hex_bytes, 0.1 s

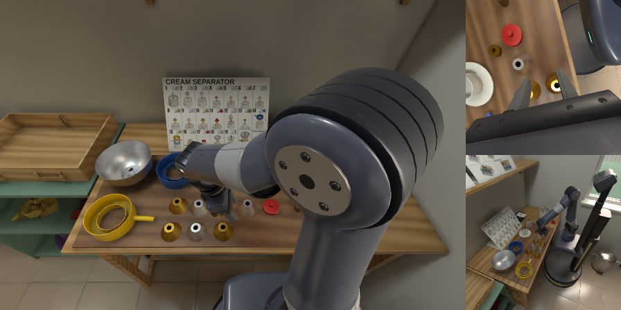R 0 558 296, 36 93 0, 0 0 -100, 46. Base. Head 0 48. Camera 680, 0 74 67, 100 0 0

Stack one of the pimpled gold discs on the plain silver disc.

70A8428277FC7F8805957800800800800800
